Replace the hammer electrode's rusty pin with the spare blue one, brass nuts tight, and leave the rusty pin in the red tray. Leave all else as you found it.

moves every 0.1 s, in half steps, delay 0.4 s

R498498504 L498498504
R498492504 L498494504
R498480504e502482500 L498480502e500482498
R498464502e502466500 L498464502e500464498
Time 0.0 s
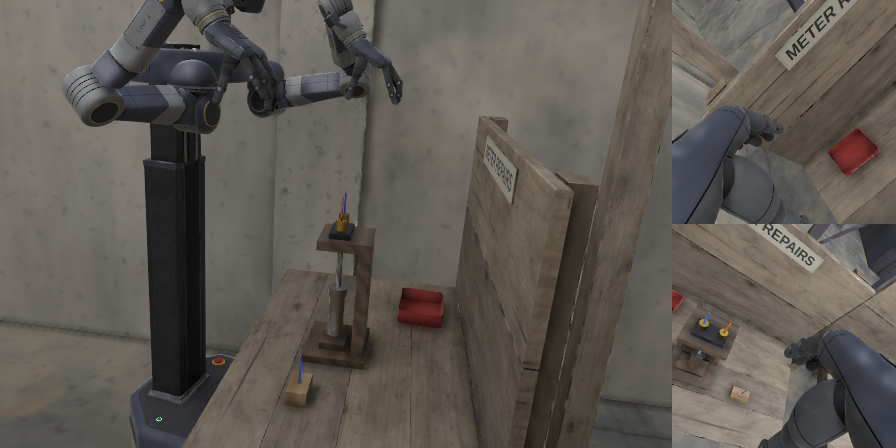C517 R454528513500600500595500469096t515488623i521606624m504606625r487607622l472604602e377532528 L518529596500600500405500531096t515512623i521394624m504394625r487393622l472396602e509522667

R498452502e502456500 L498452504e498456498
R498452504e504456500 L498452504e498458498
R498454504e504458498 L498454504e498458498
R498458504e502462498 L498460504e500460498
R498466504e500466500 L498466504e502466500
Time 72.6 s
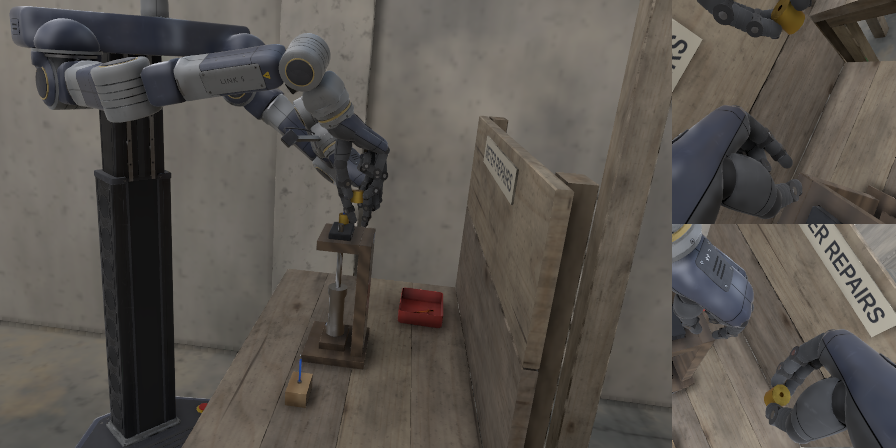C517 R508560478500600500589500545014t516533624i523562625m506561625r490543556l478542551e411523478 L510582507512599505425506566005t515468625i516438626m506456574r490460566l478461559e498570592

Rt499516494i499493498m500491496 L467586460496486504500
L470590464496486504500e467520478
L472590466494486504500e469516478
L472590468494486504500e466516476
L472588468496486504500e464512472
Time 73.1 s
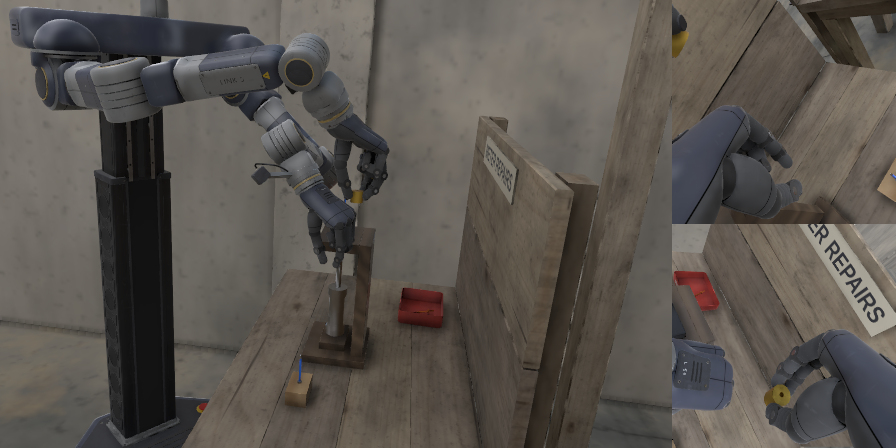C517 R508560478500600500589500545014t516533624i523562625m506561625r490543556l478542551e411523478 L498599491506600504417503555005t515468625i516438626m506456574r490460566l478461559e490573578

L476578471496488504500e468508472
L483562479496490502500
L487542487498494502500
L492524495
L496508498498498500500
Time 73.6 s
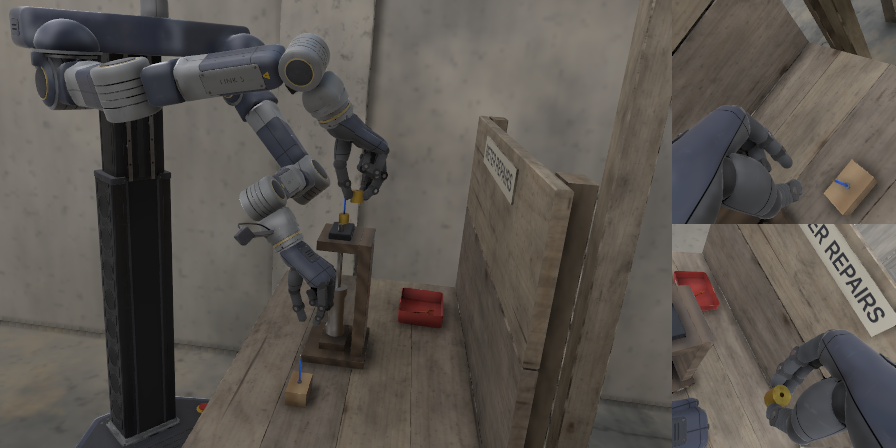C517 R508560478500600500589500545014t515533624i523562625m507561625r490543556l478542551e411523478 L490624481502600502410501543005t515468625i516438626m506456574r490460566l478461559e481578571

hold
hold
hold
hold
hold
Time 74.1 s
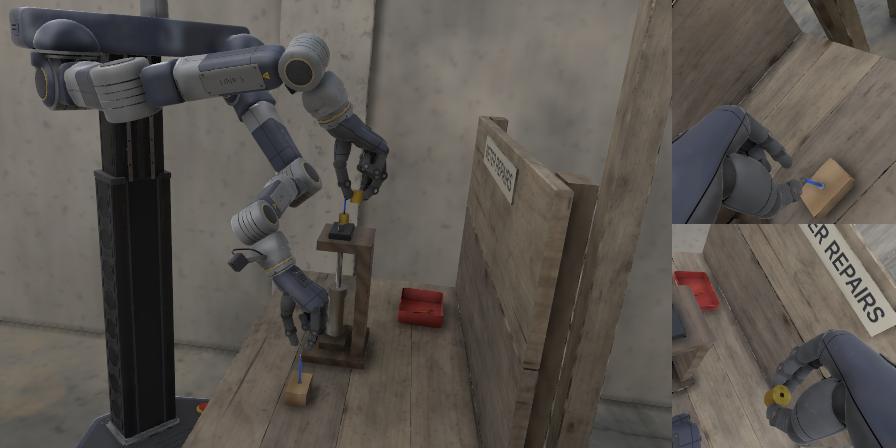C517 R508560478500600500589500545014t515533624i523562625m507561625r490543556l478542551e411523478 L488633478500600500408500539005t515468625i516438626m506456574r490460566l478461559e476579567

L502500504
Rt501516494
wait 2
L498502502
L498508502
L498518502
L498526502
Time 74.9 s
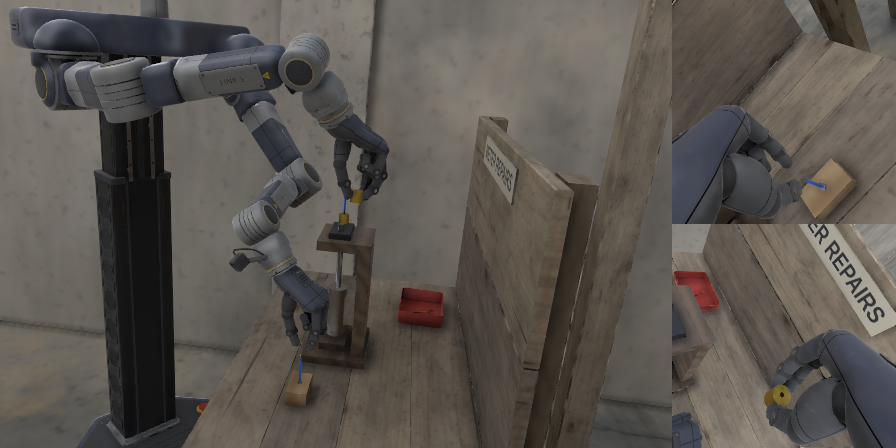C517 R508560478500600500589500545014t515533624i523562625m507561625r490543556l478542551e411523478 L488633478500600500408500539005t515468625i516438626m506456574r490460566l478461559e476579567

L498534502
L498538502
L496536502
L498530502
L498520502
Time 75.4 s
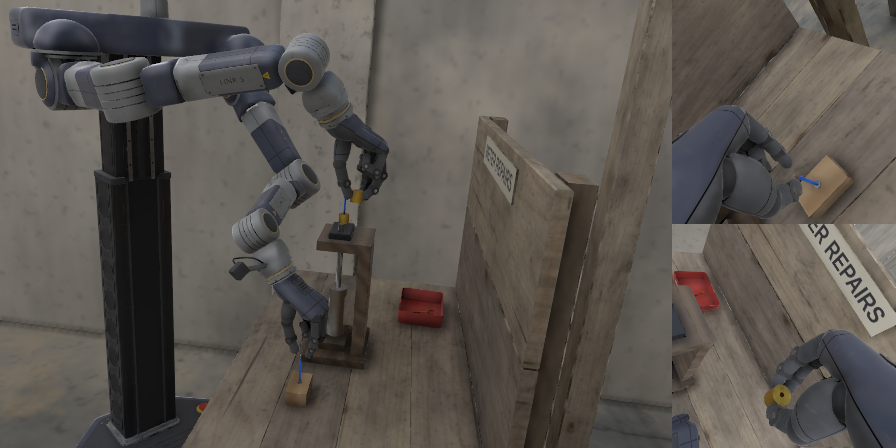C517 R508560478500600500589500545014t515533624i523562625m507561625r490543556l478542551e411523478 L488638478500600500408500539005t515468625i516438626m506456574r490460566l478461559e475579567

L498512502
hold
hold
hold
Lt500498499i500504499
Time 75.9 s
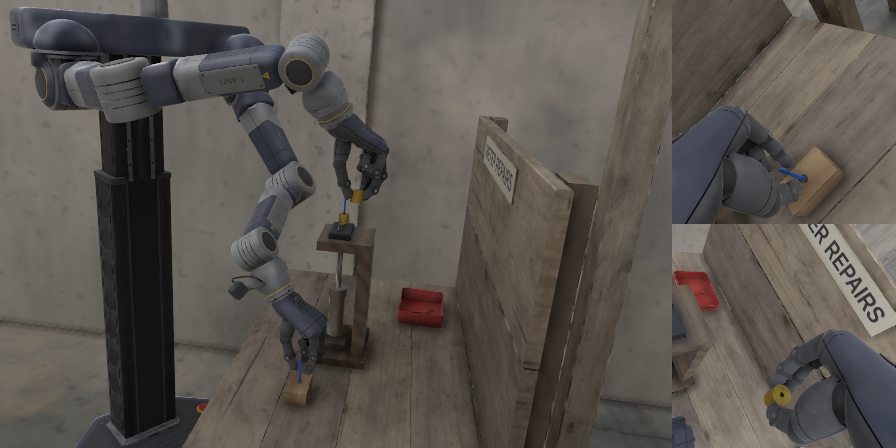C517 R508560478500600500589500545014t515533624i523562625m507561625r490543556l478542551e411523478 L488646478500600500408500539005t515468625i516438626m506456574r490460566l478461559e473581567

Lt500496499i501505499m500500499r500500499l501500499
Lt500496500i501505500m500500501r499500500l501500500
Lt500498499i500502499m500500499
Rt502516495m499490496 Lt500498500i500502499m500500499r500500499l500500499
Lt500501500i500501500m500500501r501500500l500500501
Lt500499500i500502500m500500499r500500499l500500499
Lm500500498r500500498l500500499
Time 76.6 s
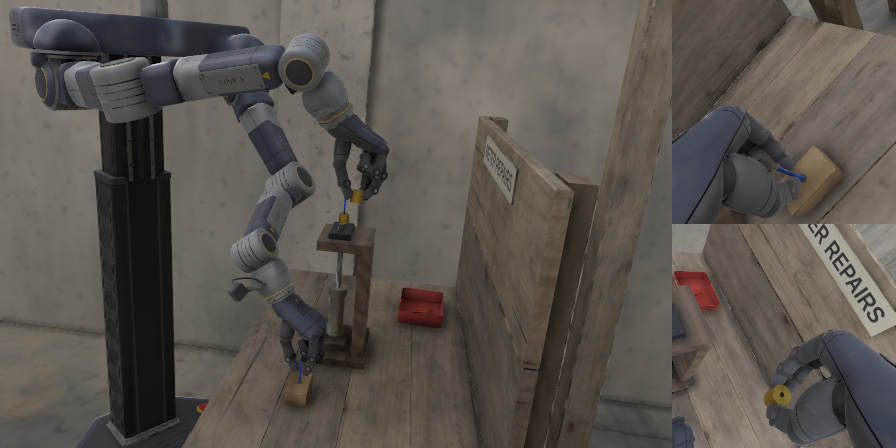C517 R508560478500600500589500545014t515533624i523562625m507561625r490543556l478542551e411523478 L488647478500600500408500539000t515464624i516443625m506456574r490460565l479461559e472581567

Lt500497500i501504500m500500501r500500501l500500501
Lm500500502l500500501
Lt500499500i500500499
Li500501499m500500498r500500499l501500499
L498496502t500497499i500503499m500500497r500500497l501500498
